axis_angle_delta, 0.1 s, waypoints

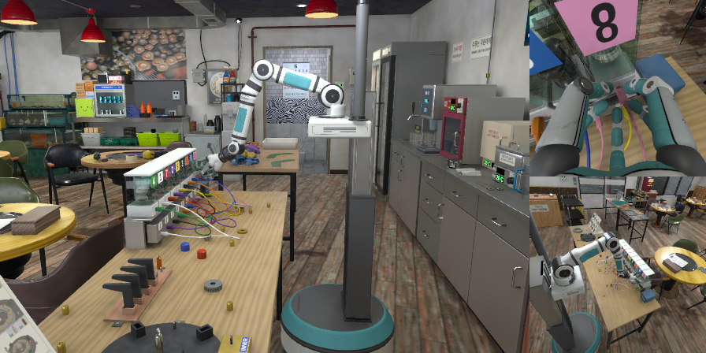R 733 -1 990, 81 -22 -55, -59 -35 -73, 35, tips 0 -24 147, 25 -7 146, 15 21 146, -17 21 147, -24 -6 144. Base. Camera 137 2084 1418, 12 -97 -21, -99 -12 -1

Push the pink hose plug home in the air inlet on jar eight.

position: -0.3 -0.2 -0.5; rotation: -0.13 -0.85 -0.51 0.4; gripper: 3.3; thumb: 0.0 0.0 0.0; index: -0.1 -0.1 0.1; middle: 0.0 -0.1 0.0; ring: 0.1 -0.1 0.0; little: 0.0 -0.1 0.2
base: 0.0 0.0 0.0
